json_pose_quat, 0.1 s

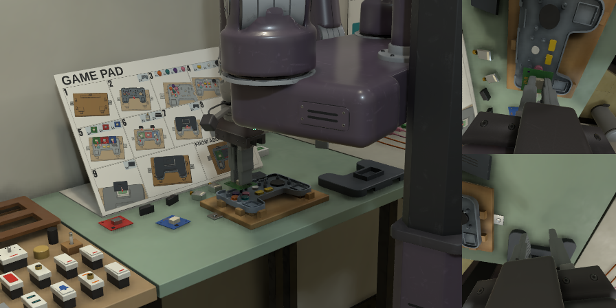R 264 -305 81, 0 0 -100, 19 -98 0, 34. L 303 -52 68, 0 0 -100, -98 22 0, 13. Base. Camera -493 961 546, 60 -74 -32, -78 -62 -4
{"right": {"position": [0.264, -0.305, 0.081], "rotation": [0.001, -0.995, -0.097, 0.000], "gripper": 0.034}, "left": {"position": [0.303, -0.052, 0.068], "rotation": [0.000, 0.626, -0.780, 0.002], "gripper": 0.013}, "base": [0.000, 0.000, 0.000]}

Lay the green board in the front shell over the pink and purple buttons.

{"left": {"position": [0.303, -0.051, 0.063], "gripper": 0.008}, "base": [0.000, 0.000, 0.001]}
